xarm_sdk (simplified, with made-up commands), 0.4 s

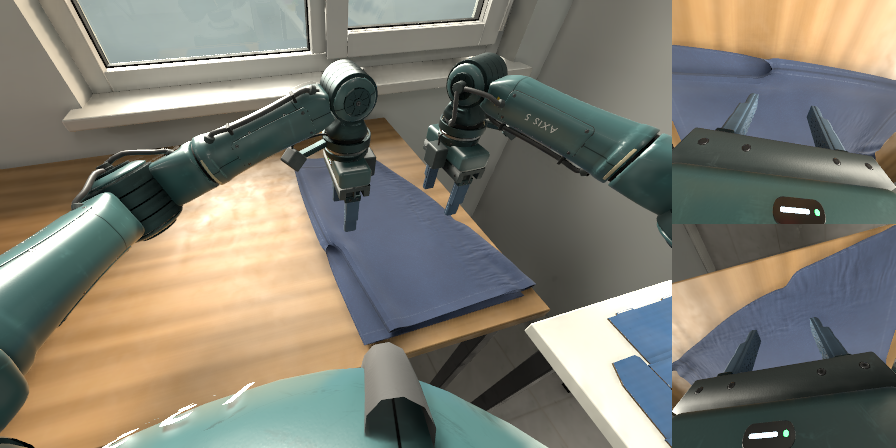R 562 -120 831, 0 -1 -100, -90 -43 1, 70. L 492 56 835, 1 1 -100, 92 39 2, 70. Base. Head 9 46. Camera 109 12 1193, 69 10 -72, 15 -99 0
right.set_servo_cartesian([562.3, -119.7, 831.4, 179.5, -0.5, -64.6])
right.set_gripper_position(543)
left.set_servo_cartesian([491.9, 56.5, 834.8, 179.1, -0.1, 112.9])
left.set_gripper_position(538)
base.move(0.0, 0.0, 0.0)
head.move(8.7, 45.9)

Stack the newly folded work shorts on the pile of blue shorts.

right.set_servo_cartesian([563.9, -114.8, 828.8, 179.6, -0.5, -65.8])
left.set_servo_cartesian([488.3, 56.3, 832.9, 180.4, 0.4, 114.6])
base.move(0.1, -0.1, 0.0)
head.move(8.5, 45.8)
